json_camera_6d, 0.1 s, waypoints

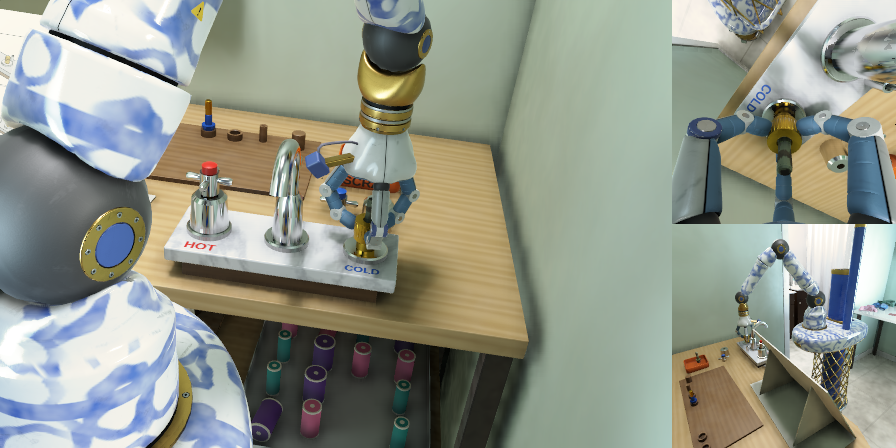R 41 11 852, -10 85 53, -7 -53 84, 29, tips 0 -23 132, 20 11 132, -18 10 132. Base. Camera 1372, 10 -85 -52
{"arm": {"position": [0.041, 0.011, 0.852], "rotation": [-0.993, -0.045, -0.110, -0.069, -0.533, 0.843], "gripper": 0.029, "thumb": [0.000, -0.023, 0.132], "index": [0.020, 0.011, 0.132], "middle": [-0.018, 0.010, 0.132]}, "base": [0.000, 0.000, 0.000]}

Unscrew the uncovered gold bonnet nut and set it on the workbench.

{"arm": {"position": [0.041, 0.011, 0.852], "rotation": [-0.909, 0.138, -0.393, -0.405, -0.517, 0.754], "gripper": 0.015, "thumb": [0.000, -0.019, 0.130], "index": [0.014, 0.008, 0.128], "middle": [-0.011, 0.007, 0.129]}, "base": [0.000, 0.000, 0.000]}
